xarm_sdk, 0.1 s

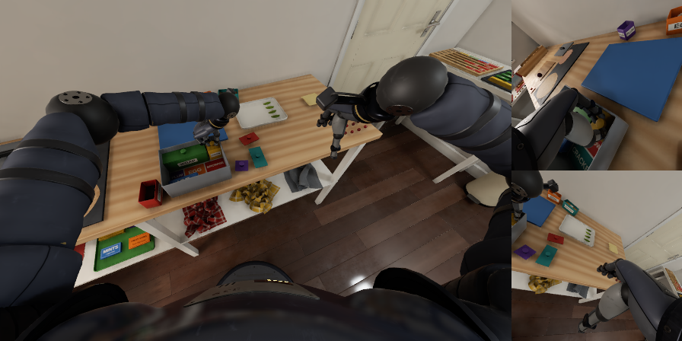R 445 -210 249, 0 0 -100, 100 0 0, 96, tips 15 -12 123, 21 106 124, 4 106 125, -13 107 122, -28 104 102. L 614 155 77, 5 -2 -100, -21 -98 1, 14, tips 14 -26 125, 24 -55 126, 6 -54 125, -10 -43 56, -22 -42 51. Base. Camera 122 -3 572, 57 -3 -82, -5 -100 0
right.set_servo_cartesian([445.3, -210.2, 249.4, -180.0, 0.0, 90.0])
right.set_gripper_position(850)
right.move_thumb(14.9, -12.1, 123.1)
right.move_index(21.1, 105.7, 124.2)
right.move_middle(4.0, 106.3, 125.3)
right.move_ring(-12.5, 106.7, 121.6)
right.move_little(-28.2, 104.4, 102.2)
left.set_servo_cartesian([613.5, 154.9, 76.5, 179.6, -2.9, -11.9])
left.set_gripper_position(121)
left.move_thumb(14.3, -25.9, 124.8)
left.move_index(24.1, -54.7, 126.5)
left.move_middle(6.4, -54.4, 125.1)
left.move_ring(-9.9, -42.7, 56.1)
left.move_little(-21.7, -41.5, 50.7)
base.move(0.0, 0.0, 0.0)

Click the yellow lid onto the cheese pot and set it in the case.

right.set_servo_cartesian([445.6, -210.0, 249.4, -180.0, 0.0, 90.0])
right.move_thumb(14.9, -12.0, 123.1)
left.set_servo_cartesian([613.7, 154.8, 77.2, 179.5, -2.9, -11.8])
left.set_gripper_position(152)
left.move_thumb(14.3, -23.4, 124.8)
left.move_index(24.1, -57.2, 126.4)
left.move_middle(6.4, -56.4, 125.1)
left.move_ring(-10.1, -42.6, 56.0)
left.move_little(-20.9, -40.7, 51.2)
base.move(0.1, 0.0, 0.0)
